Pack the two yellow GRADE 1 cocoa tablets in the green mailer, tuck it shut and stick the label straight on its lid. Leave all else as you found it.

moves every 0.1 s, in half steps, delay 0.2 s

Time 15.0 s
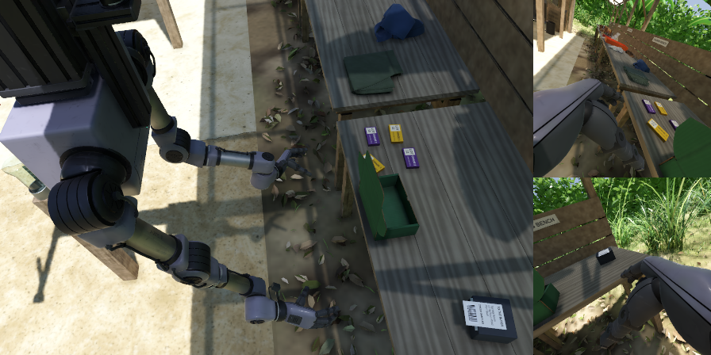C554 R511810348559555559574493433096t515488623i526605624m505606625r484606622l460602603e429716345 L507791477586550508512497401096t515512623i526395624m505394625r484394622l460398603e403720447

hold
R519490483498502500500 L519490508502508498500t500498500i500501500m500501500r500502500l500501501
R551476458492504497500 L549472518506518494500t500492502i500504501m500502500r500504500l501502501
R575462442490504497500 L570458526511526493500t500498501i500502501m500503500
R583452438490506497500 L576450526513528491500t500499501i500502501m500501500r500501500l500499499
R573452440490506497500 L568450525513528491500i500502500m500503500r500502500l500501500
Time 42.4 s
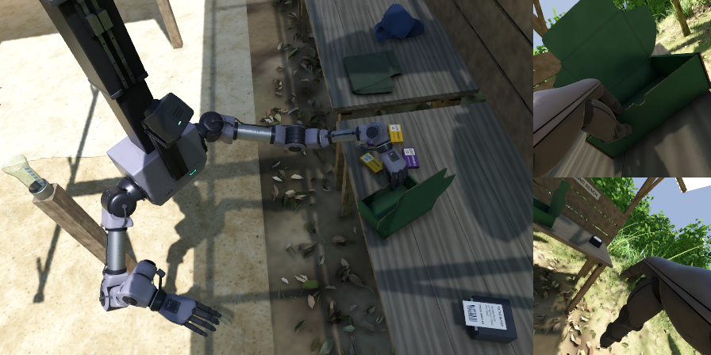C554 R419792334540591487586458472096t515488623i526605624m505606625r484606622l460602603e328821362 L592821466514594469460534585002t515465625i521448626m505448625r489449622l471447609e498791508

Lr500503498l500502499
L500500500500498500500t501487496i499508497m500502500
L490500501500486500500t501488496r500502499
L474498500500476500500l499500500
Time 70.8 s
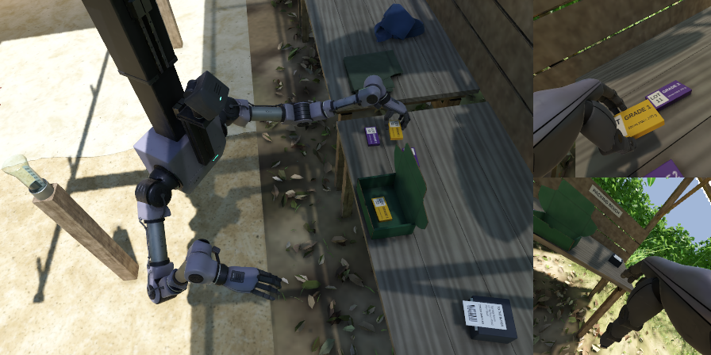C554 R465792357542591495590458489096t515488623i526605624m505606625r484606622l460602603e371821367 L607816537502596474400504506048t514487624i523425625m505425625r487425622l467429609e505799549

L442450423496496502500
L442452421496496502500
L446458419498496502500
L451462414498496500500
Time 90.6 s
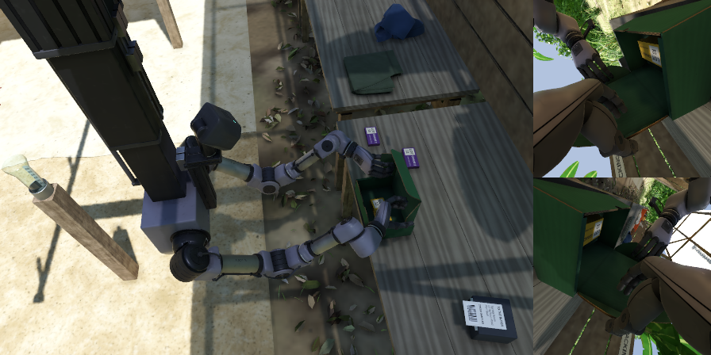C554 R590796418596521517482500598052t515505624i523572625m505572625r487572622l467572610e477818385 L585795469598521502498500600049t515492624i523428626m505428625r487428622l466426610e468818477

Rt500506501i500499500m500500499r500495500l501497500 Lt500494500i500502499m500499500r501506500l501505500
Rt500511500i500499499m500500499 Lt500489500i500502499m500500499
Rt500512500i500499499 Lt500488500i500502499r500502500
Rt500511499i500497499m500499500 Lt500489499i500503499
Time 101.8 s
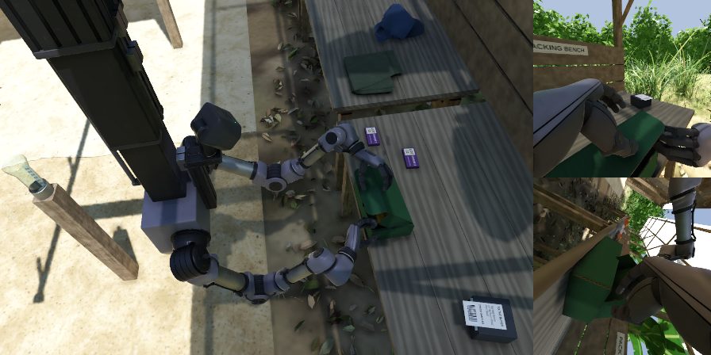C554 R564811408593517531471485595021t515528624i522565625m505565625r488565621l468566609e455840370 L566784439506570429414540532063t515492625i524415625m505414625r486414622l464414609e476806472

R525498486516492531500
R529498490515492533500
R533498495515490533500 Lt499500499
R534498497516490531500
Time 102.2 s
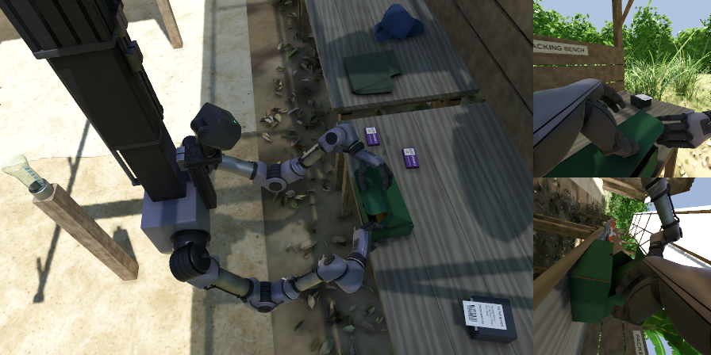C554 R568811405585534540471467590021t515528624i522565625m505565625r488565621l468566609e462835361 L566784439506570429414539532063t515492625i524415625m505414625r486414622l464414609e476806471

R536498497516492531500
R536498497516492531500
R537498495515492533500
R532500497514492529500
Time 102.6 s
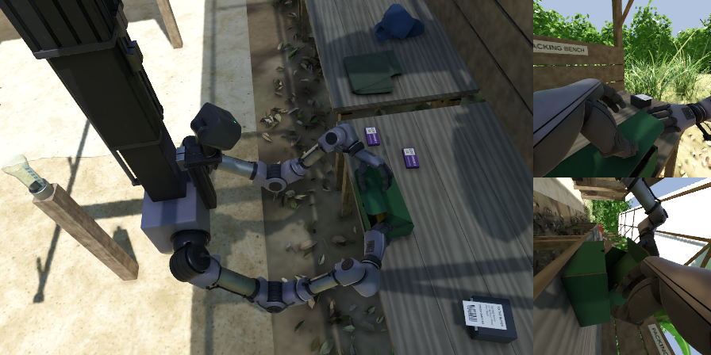C554 R575811405572548550475451583021t515528624i522565625m505565625r488565621l468566609e471827358 L566784439506570429414539532062t515492624i524415625m505414625r486414622l464414609e476806471

R520500498509494517500
hold
Lt500500501
hold
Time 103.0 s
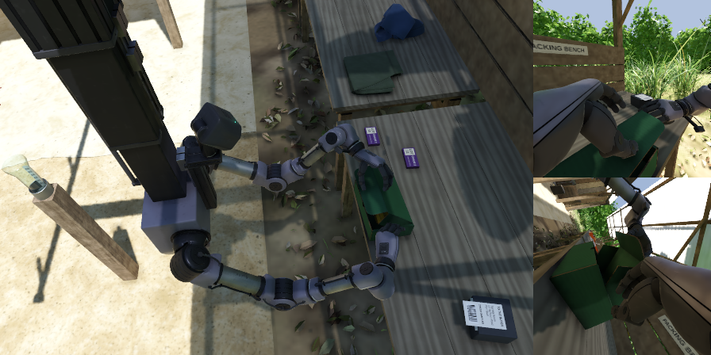C554 R580811404561554558480440578021t515528624i522565625m505565625r488565621l468566609e480818357 L566784439506570429414540532063t515492624i524415625m505414625r486414622l464414609e476806471

R500502504
R499508514
R500516522
R499522518
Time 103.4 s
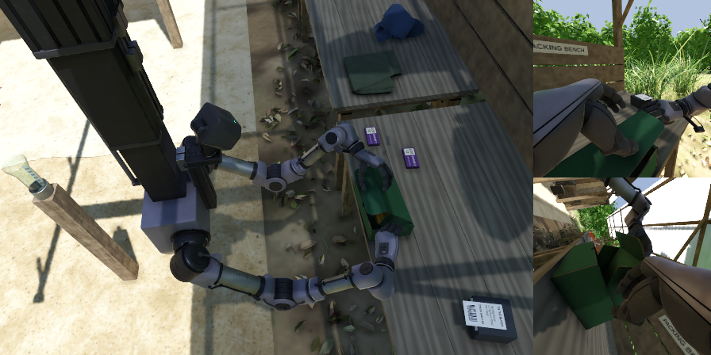C554 R580812405561554557480440578021t515528624i522565625m505565625r488565621l468566609e480818358 L566784439505570429414539532062t515492625i524415625m505414625r486414622l464414609e476806472

R499524508 L500506500500500498500
R500526502 L498522498500500496500
R500524500 L498538498500500494500l500501500
L500542500501500490500t500498500i500502500m500501500
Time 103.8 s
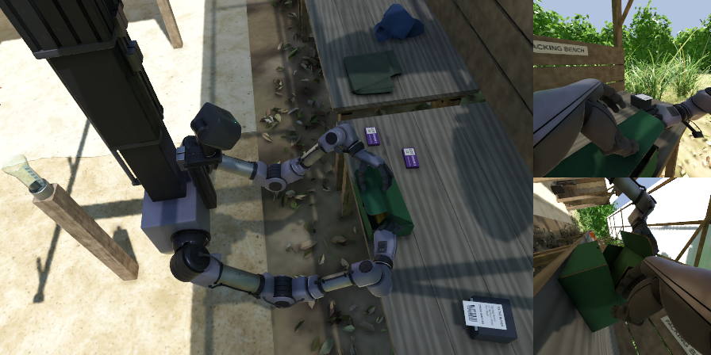C554 R580815408562554558479440578022t515528624i522565625m505565625r488565621l468566609e479819360 L566785439506570429414540532062t515492625i524415625m505414625r486414622l464414609e476806471

Ri500496500 L502540504501500486500t500493500i500505500m500502500r500501500l500501500
Ri499494499 L506534504501500484500t500490499i500506500m500503499
Ri499493499 L508530505501500484500t499493499m500503500r500503500l500502500
Ri499492499 L508524503503500482500t498502499i500498500m500501500r500502500
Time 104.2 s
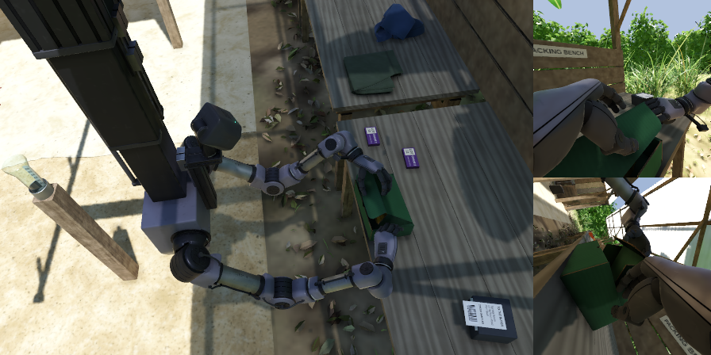C554 R580816407562553558479440577024t515528624i522569626m505565625r488565621l468566609e479820359 L566793439511570429418546533057t516489625i524418625m505416625r486414622l464415609e473811471

Ri499492499 L508522503504500480500t498502500i500499500m500501500r500503500l501503500
Ri499491499 L508520505502500478500t497502500i500499500m500501500
Ri499490498 L507518507502500478500t496501500l500501500
hold
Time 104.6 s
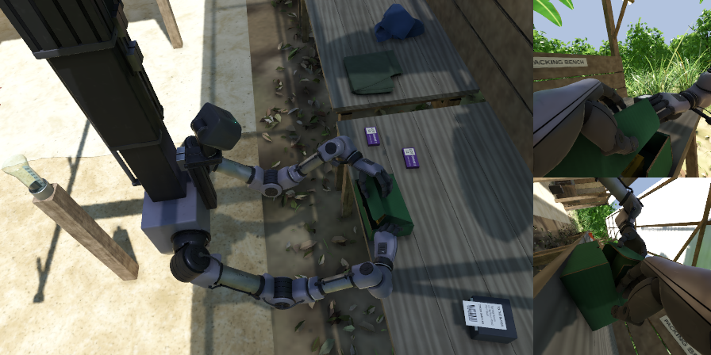C554 R580816407562553558479439577023t515528624i522569626m505565625r488565621l468566609e479820359 L569798439522569431426558534055t517488624i524419625m505418625r486418622l465418609e470816472

Ri499489497 Lt495500500
L500502502500500498500
Ri499489497 Lt495500500
Ri499488497
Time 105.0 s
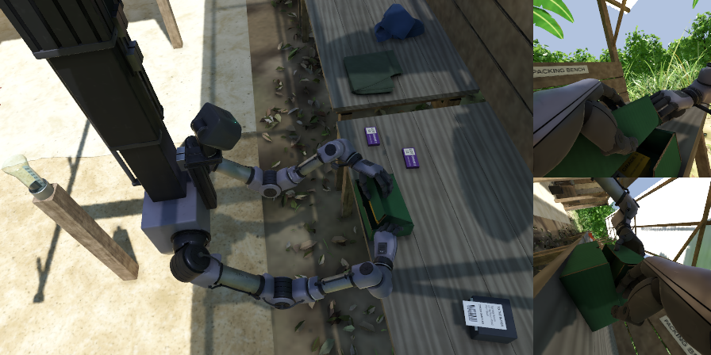C554 R580815407562552559479439577023t515528624i522568626m505565625r488565621l468566609e479820359 L570798440526568431429561534055t516488624i524418625m505419625r486418622l465418609e469817472

hold
L498504502i500501500r500501500l500501500
Ri499487496 L492510503500500494500t499497500i500502500r500504500l501503500
L484518505503500486500t500492500i500504500m500502500r501506500l501505500
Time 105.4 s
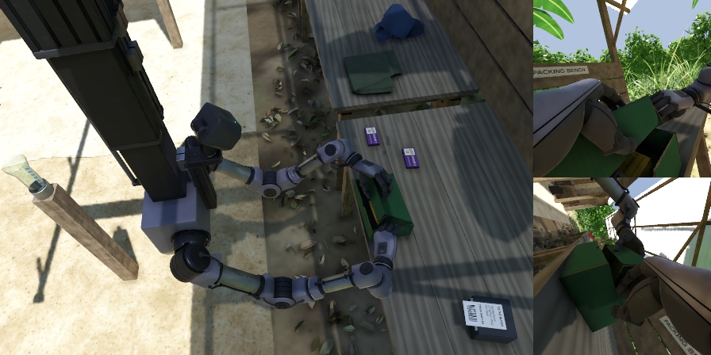C554 R580815408562552559479439577023t515528624i522567626m505565625r488565621l468566609e479820359 L570798440526568431429562534055t515488624i524418625m505419625r486418622l465418609e469817472

Ri499487496 L480524504504502480500t500488499i500506500m500503500
Ri499487496 L480526502502502480500
Ri499486496 L482526503502500480500t499490498i499509499m500503499r500502500l500502500
L484526503501500482500m500504500r500503500l501503500
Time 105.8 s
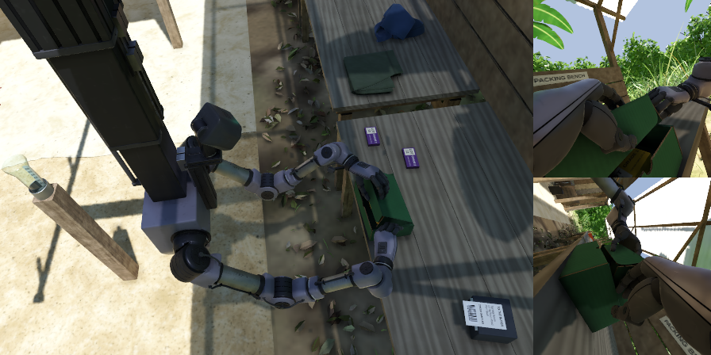C554 R580815408562552559479439576022t515528624i522567625m505565625r488565621l468566609e479820359 L567802440533566432436568536049t517483624i524418626m505420625r487424622l466423609e466821471

L484526501501500486500t499496499
Ri499486496 L484524501501502488500t499499500i500506500m500502500
L490516503500502502500i500502500m500500499r500500499l500499500
Ri499485496 L495506508498500522500t500499500i500499500r500499500
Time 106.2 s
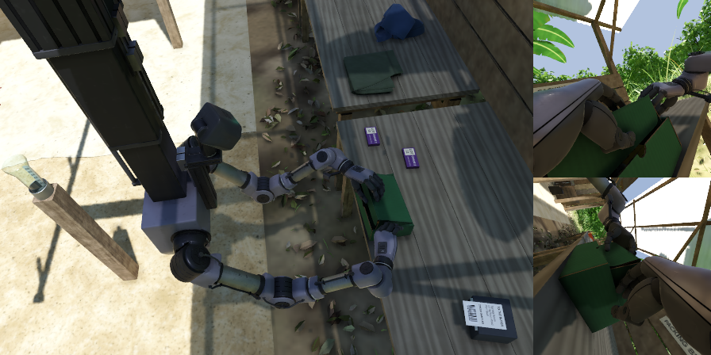C554 R580815408562552559479439576022t515528624i522566625m505565625r488565621l468566609e479820359 L565807440541562433445575536044t517480624i523420625m505422625r487426622l466426609e459827471

L499498510497500532500t500499500i500499500
L499498510497500536500i500499500
R500510500 L497500508497500536500i500499500m500500501l500499500
R500496498496502504500i499485496 L494504506497500534500t498500500i500498500m500499500r500501500l500498500
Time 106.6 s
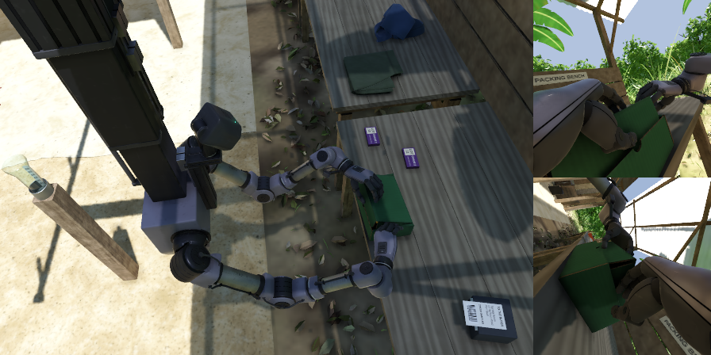C554 R580815408562552559479439577022t515528624i522566626m505565625r488565621l468566609e479820359 L564807441531566431434567535047t518481624i524419625m505420625r486422622l466425609e461826472

R501482486i499485496 L490510503498500526500t499503500i500496500m500496500r500499499l499495500
R502470470496502500500i499489496 L488518499499500516500l499496500
R503460458i501507502 L488524497499500510500i500499500m500499500
R504460454i501513504 L490526497i500501500r500505500
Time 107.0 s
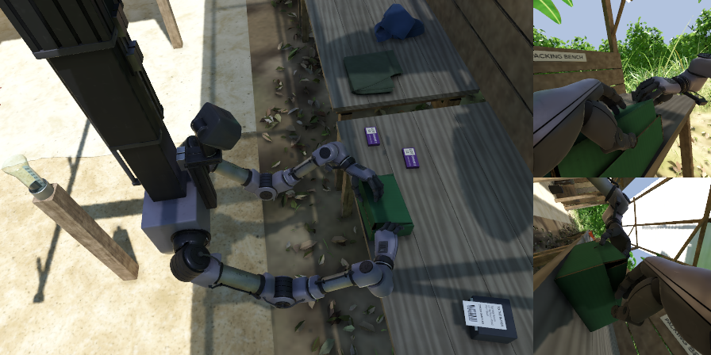C554 R580813406561554557481440578015t515528624i521552622m505565625r488565621l468566609e479819359 L562808442517570430423553534050t517482624i524416625m505418625r486417622l465421609e464823472

R503472466i501512503 L490526499i500502500
L492526497r501506500
R498500498 L494524500r501506500
L494520500r501506500
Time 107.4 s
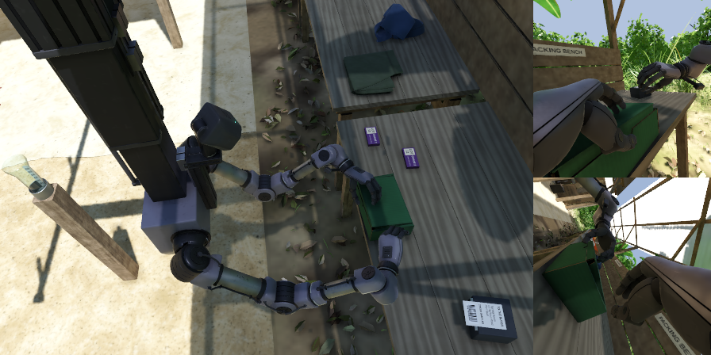C554 R581806398562554557480441578021t515528624i522563625m505565625r488565621l468566609e481815353 L561812441516570430421552534051t517483624i524417625m505418625r486418622l465420609e462825472

L496516500
L498516500r500505499
L498514500
L498514500500500504500l500501500
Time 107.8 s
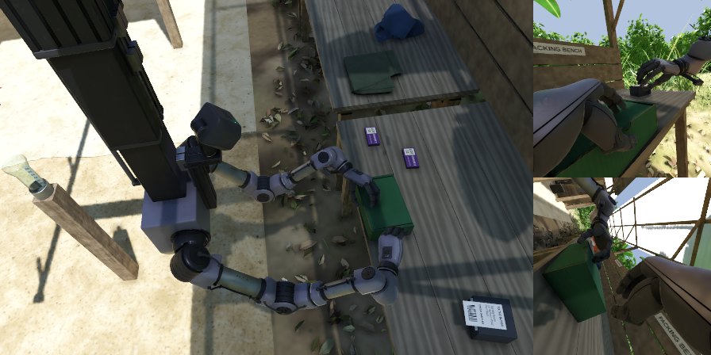C554 R581806398562554557480441578021t515528624i522565625m505565625r488565621l468566609e481815353 L560815441516570430421552534051t517483624i524417625m505418625r486420622l465420609e461826472

hold
Lr500505500
hold
Lr501506500
hold
Ll500502500
Lr501506501
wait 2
R498502500
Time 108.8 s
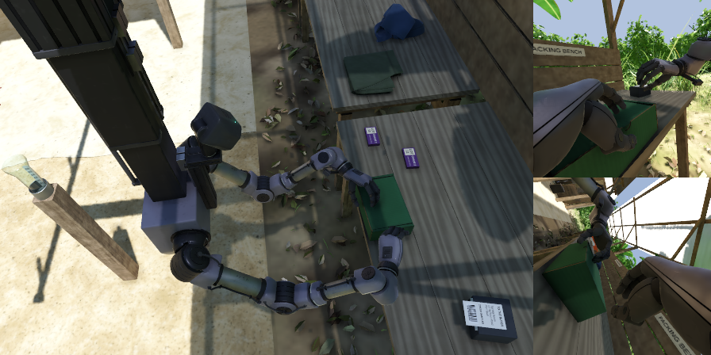C554 R581806398562554557480441578021t515528624i522565625m505565625r488565621l468566609e481815353 L560815442516569430422553534051t517483624i524417625m505418625r486420622l465421609e461826472

Ri500501501
Rt499494501i501508502m500504500r500498499 Ll500500501
Rt499481502i502519502m500516502r501486490l502492497
Rt500469500i503532500m500528502r501477473l504478485 Lr500506499
Rt501467497i503531497m500532500r501478455l505472466
Rt501477497i502518498m500526498r500490458l503481459
Rt500488498i501509498l501494470 Ll500499500
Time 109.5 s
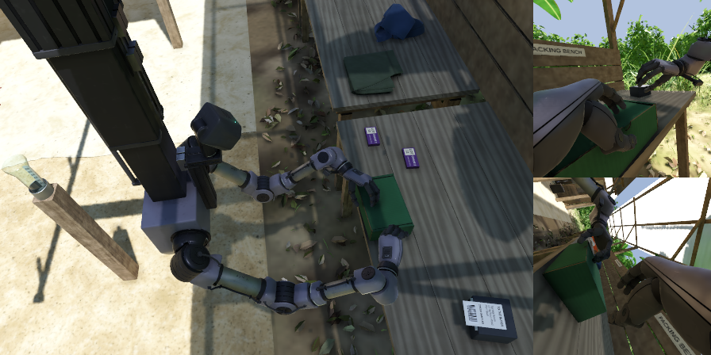C554 R581806398562554557480441578057t515511626i524585628m505580628r489550609l470555605e481815353 L560815442516569430422553534051t517483624i524417625m505418625r486420622l465420610e460827472

Rl499501485
Rr500501497l500501494 Ll500499499
Rl500501497
R498496494502502502500t500503501i500497501m500497500 L496506500l500500499
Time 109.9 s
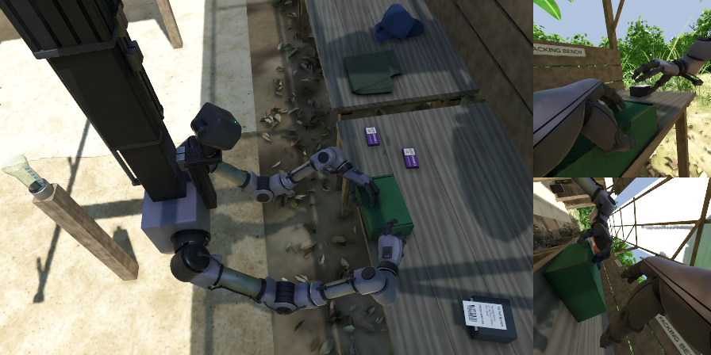C554 R581806398562554557480441578096t515488623i526606624m505606626r489540567l473537562e481815353 L560815441516569430422553534051t517483624i524417625m505418625r486420622l465420610e461827472

R502484476511508507500 L490482499l500501500
R505474458519514512500t500506502i500498501m500498500 L484456501
R506476446525518516500i500497501m500496500 L479442506502498502500t500502500r500499500l500499500
R509482441527522516500t500506500i500495500 L476446520506496500500t499504500r499492500l499497500
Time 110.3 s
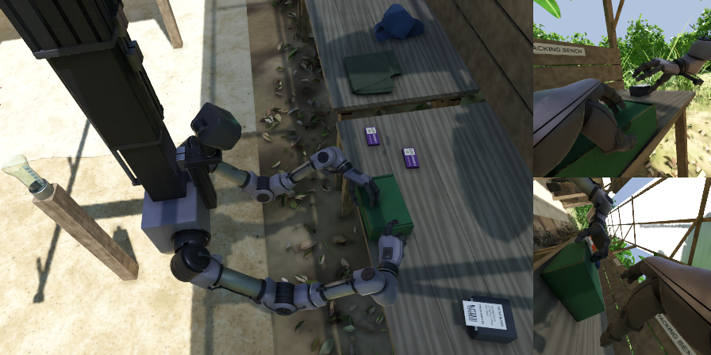C554 R581804395562553557485436576096t515490624i526603625m505604626r489540566l473538560e480816350 L559813442515570430421551534051t517483624i524417625m505418625r487425622l465420609e461826472

R509486439529522516500t500503500i500497500m500496500 L469458536510494499500t499505500r499492500
R509488439529522516500t500503499i500497499m500496499 L462468551512492497500m500499500
R509486439529522516500t500503500i500497499m500496500 L457478563516490497500t499502500
R509488441527522516500t500504500i500495498m500494500 L454482569518488497500
